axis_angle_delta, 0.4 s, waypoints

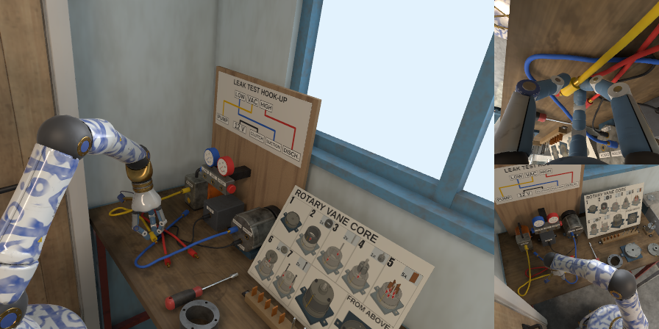R 508 132 862, 6 -21 -98, 99 -14 9, 10, tips 0 -18 147, 8 8 145, -5 8 143. Base. Camera -35 -638 1536, 72 56 -41, 65 -75 10

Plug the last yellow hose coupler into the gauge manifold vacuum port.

position: 1.9 -0.3 4.9; rotation: -0.04 0.01 1.00 27.1; gripper: 2.8; thumb: 0.0 3.4 -2.2; index: -3.2 -2.1 -3.1; middle: 2.7 -2.1 -2.7
base: 0.0 0.0 0.0
